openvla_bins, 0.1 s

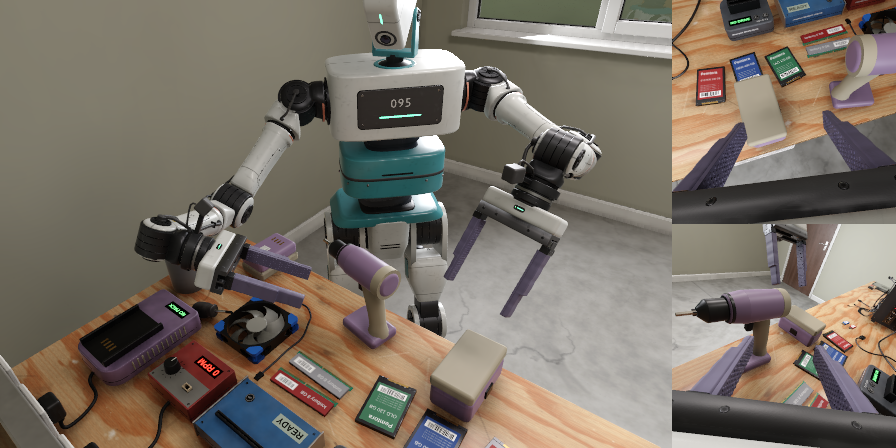R -63 107 821, 95 31 6, -8 42 -91, 81. L 241 113 794, -43 88 19, -65 -45 61, 103. Camera 693, -4 -84 -54

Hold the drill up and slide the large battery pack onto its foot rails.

140 134 134 126 113 125 161 127 141 123 131 125 116 205
